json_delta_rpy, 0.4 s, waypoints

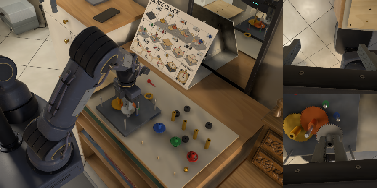R 399 -151 90, 0 0 -100, 1 -100 0, 13. L 364 340 338, 0 0 -100, 0 -100 0, 110. Base. Camera -46 -748 914, 46 53 -71, 76 -65 1

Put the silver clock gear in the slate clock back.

{"right": {"position": {"x": 0.7, "y": -0.6, "z": -21.5}, "rotation": {"roll": -0.1, "pitch": 0.2, "yaw": 0.0}, "grip": 0.26}, "left": {"position": {"x": 0.1, "y": 0.2, "z": -0.1}}, "base": {"forward": 0.1, "left": 0.2, "turn_left": 0.0}}
